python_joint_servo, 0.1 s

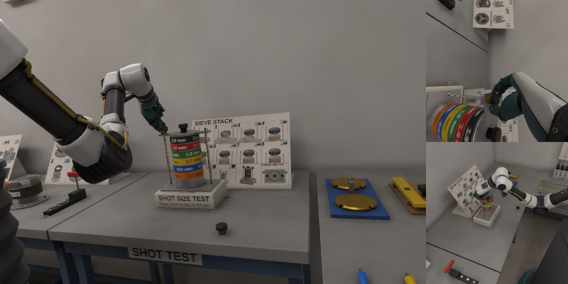R joints 29 21 102 12 -83 -35, 571 -392 274, 24 -49 -84, 90 43 0, 22, tips 15 27 124, 24 65 126, 7 65 125, -10 42 56, -22 42 51. Torso joints 446. Base. Camera -421 -513 367, 98 -5 -17, -7 -99 -11
arm.servo_j([0.510, 0.365, 1.777, 0.212, -1.448, -0.613])
arm.gripper.move(0.022)
arm.move_thumb(0.015, 0.027, 0.124)
arm.move_index(0.024, 0.065, 0.126)
arm.move_middle(0.007, 0.065, 0.125)
arm.move_ring(-0.010, 0.042, 0.056)
arm.move_little(-0.022, 0.042, 0.051)
torso.move(0.446)
base.move(0.000, 0.000, 0.000)

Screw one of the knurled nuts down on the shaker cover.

arm.servo_j([0.593, 0.186, 1.636, -0.229, -1.478, -0.386])
arm.gripper.move(0.007)
arm.move_thumb(0.018, 0.053, 0.115)
arm.move_index(0.022, 0.050, 0.121)
arm.move_middle(0.006, 0.052, 0.120)
arm.move_ring(-0.010, 0.043, 0.056)
arm.move_little(-0.021, 0.041, 0.051)
